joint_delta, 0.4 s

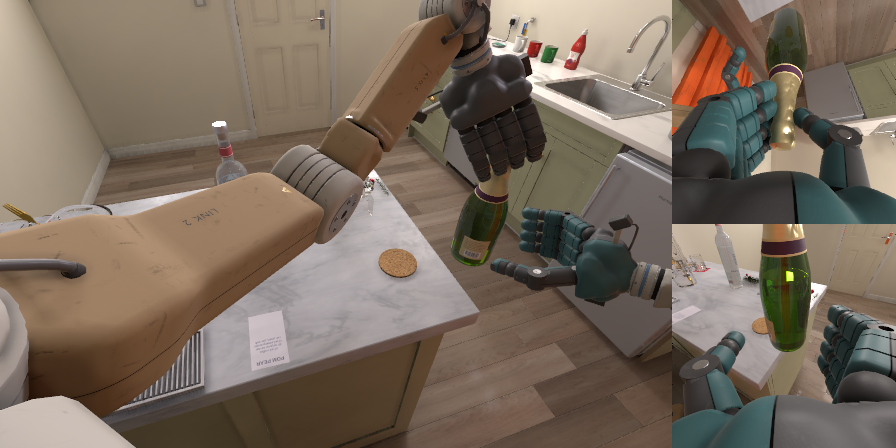R joints 43 17 48 91 -74 5, 706 -70 164, 27 93 -27, 96 -28 -1, 118, tips 0 -73 180, 43 70 184, 14 70 184, -14 70 184, -43 70 184. L joints 70 11 61 -138 103 52, 723 22 349, 23 -47 -85, 91 41 1, 21, tips 0 26 180, 43 -21 184, 14 -21 184, -14 -21 184, -43 -21 184. Torso joints 669. Camera 102 38 655, 66 35 -66, 47 -89 -1

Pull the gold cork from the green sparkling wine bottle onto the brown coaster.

R502494498497506499501t500500500i500500500m500500500r500500500l500500500 L499502510502504504485t500475489i500512496m500512496r500512496l500511496
